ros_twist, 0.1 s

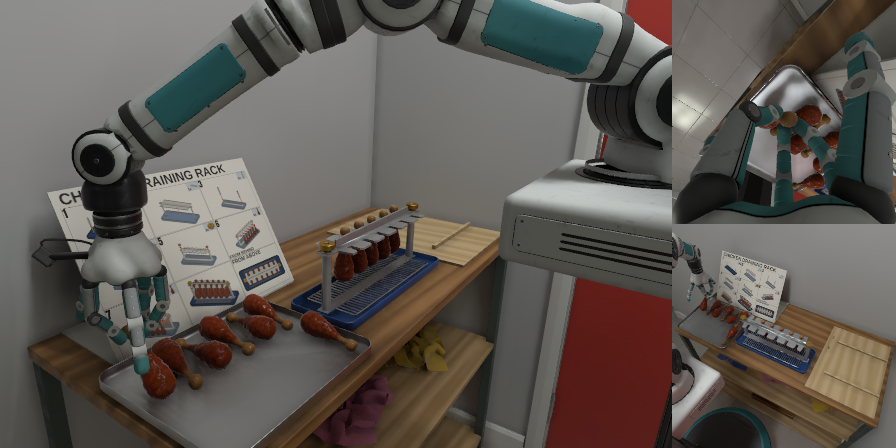R 595 441 876, 0 1 -100, -10 -100 -1, 15, tips 0 -15 147, 95 -31 142, 10 15 147, -8 10 145, -96 -31 142. Base. Camera 0 747 1234, 57 -76 -30, -79 -61 2

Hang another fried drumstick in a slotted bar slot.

twist: {linear: {x: -0.047, y: -0.062, z: 0.201}, angular: {x: 0.00, y: 0.00, z: 0.52}}
gripper: {position: 0.000}
thumb: {thumb_x: 0.000, thumb_y: 0.000, thumb_z: 0.000}
index: {index_x: 0.000, index_y: 0.000, index_z: 0.000}
middle: {middle_x: 0.000, middle_y: 0.000, middle_z: 0.000}
ring: {ring_x: 0.000, ring_y: 0.000, ring_z: 0.000}
little: {little_x: 0.000, little_y: 0.000, little_z: 0.000}
cmd_vel: {linear: {x: 0.000, y: 0.000}, angular: {z: 0.00}}
